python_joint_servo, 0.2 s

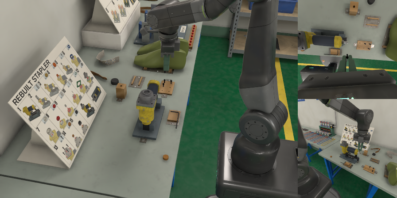R joints 25 20 94 0 65 -35, 406 -235 986, 1 0 -100, 17 -99 1, 7. Torso joints 403. Base. Camera 261 821 1673, 15 -77 -62, -98 -20 1
arm.servo_j([0.437, 0.357, 1.638, -0.002, 1.139, -0.607])
arm.gripper.move(0.007)
torso.move(0.403)
base.move(0.000, 0.000, 0.000)

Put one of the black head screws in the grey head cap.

arm.servo_j([0.324, 0.291, 1.670, -0.001, 1.174, -0.730])
arm.gripper.move(0.000)
